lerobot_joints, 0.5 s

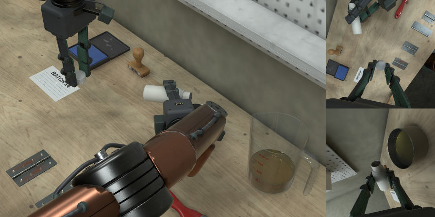R joints 99 28 -126 52 -115 -29 -32, 824 58 94, 54 78 -32, -18 -26 -95, 36. L joints 109 52 -93 90 113 -82 158, 649 160 199, 0 0 -100, -98 -20 0, 30. Torso joints 410. Camera 186 -623 950, 48 53 -69, 74 -67 1
{"right_j1.pos": 99.5, "right_j2.pos": 28.1, "right_j3.pos": -126.4, "right_j4.pos": 52.3, "right_j5.pos": -114.8, "right_j6.pos": -28.6, "right_j7.pos": -32.3, "right_grip.pos": 26, "left_j1.pos": 109.4, "left_j2.pos": 52.3, "left_j3.pos": -93.4, "left_j4.pos": 89.8, "left_j5.pos": 113.0, "left_j6.pos": -82.0, "left_j7.pos": 157.5, "left_grip.pos": 22, "t1.pos": 410.3}

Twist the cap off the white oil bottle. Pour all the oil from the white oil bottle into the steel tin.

{"right_j1.pos": 98.6, "right_j2.pos": 27.6, "right_j3.pos": -126.7, "right_j4.pos": 50.1, "right_j5.pos": -112.3, "right_j6.pos": -31.1, "right_j7.pos": -16.1, "right_grip.pos": 18, "left_j1.pos": 109.4, "left_j2.pos": 52.3, "left_j3.pos": -93.4, "left_j4.pos": 89.8, "left_j5.pos": 113.0, "left_j6.pos": -82.0, "left_j7.pos": 157.5, "left_grip.pos": 13, "t1.pos": 410.3}
